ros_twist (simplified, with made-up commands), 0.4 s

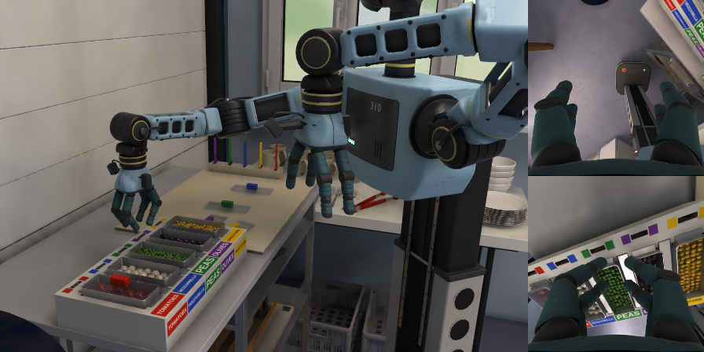R 581 -225 142, 0 0 -100, -86 -51 0, 22, tips 18 -19 131, 19 19 131, -19 19 131, -19 -19 131. L 347 221 338, 0 0 -100, 0 -100 0, 112, tips 19 66 131, 19 -66 131, -19 -66 131, -19 66 131. Base. Camera 703 898 619, -34 -88 -32, -93 36 1

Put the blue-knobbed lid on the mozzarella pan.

right_twist: {linear: {x: -0.098, y: -0.092, z: 0.014}, angular: {x: 0.00, y: 0.00, z: 0.09}}
right_gripper: {position: 0.025}
right_thumb: {thumb_x: 0.000, thumb_y: -0.002, thumb_z: 0.000}
right_index: {index_x: 0.000, index_y: 0.002, index_z: 0.000}
right_middle: {middle_x: 0.000, middle_y: 0.000, middle_z: 0.000}
right_ring: {ring_x: 0.000, ring_y: -0.002, ring_z: 0.000}
left_twist: {linear: {x: 0.000, y: 0.001, z: 0.000}, angular: {x: 0.00, y: 0.00, z: 0.00}}
left_gripper: {position: 0.112}
left_thumb: {thumb_x: 0.000, thumb_y: 0.000, thumb_z: 0.000}
left_index: {index_x: 0.000, index_y: 0.000, index_z: 0.000}
left_middle: {middle_x: 0.000, middle_y: 0.000, middle_z: 0.000}
left_ring: {ring_x: 0.000, ring_y: 0.000, ring_z: 0.000}
cmd_vel: {linear: {x: 0.000, y: 0.000}, angular: {z: 0.000}}
